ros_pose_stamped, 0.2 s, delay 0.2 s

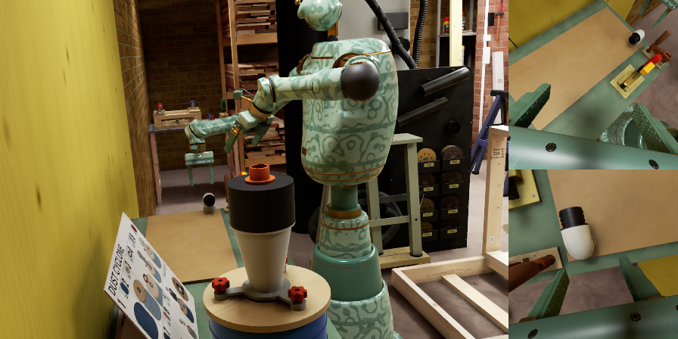R 508 -246 928, -1 22 -98, 100 2 0, 68. L 393 207 1153, 38 -47 -80, -79 -62 -1, 110. Base. Camera 578 1654 1436, -14 -96 -24, -98 16 -6
right_pose: {position: {x: 0.5079, y: -0.2464, z: 0.9278}, orientation: {x: -0.695, y: -0.711, z: -0.075, w: 0.080}}
right_gripper: {position: 0.0682}
left_pose: {position: {x: 0.3930, y: 0.2066, z: 1.1534}, orientation: {x: 0.852, y: -0.416, z: 0.287, w: 0.134}}
left_gripper: {position: 0.1100}
base: {forward: 0.0000, left: 0.0000, turn_left: 0.000}

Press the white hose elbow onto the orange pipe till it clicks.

right_pose: {position: {x: 0.5048, y: -0.2409, z: 0.9289}, orientation: {x: -0.695, y: -0.711, z: -0.075, w: 0.080}}
left_pose: {position: {x: 0.3932, y: 0.2073, z: 1.1533}, orientation: {x: 0.852, y: -0.416, z: 0.287, w: 0.134}}
base: {forward: 0.0002, left: 0.0000, turn_left: 0.000}
